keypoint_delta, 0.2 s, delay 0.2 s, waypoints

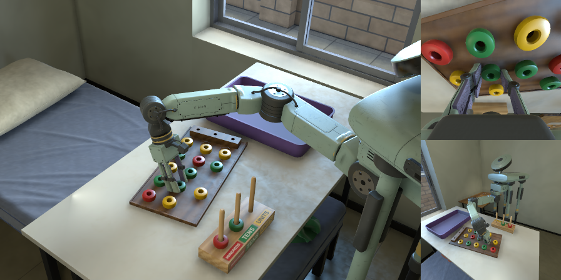R -77 1032 1128, 28 94 -20, 58 0 81, 39. Base. Camera 1065, 1 61 79, 100 -2 0

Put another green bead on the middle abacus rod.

R507453492506500510495499495 B500500500
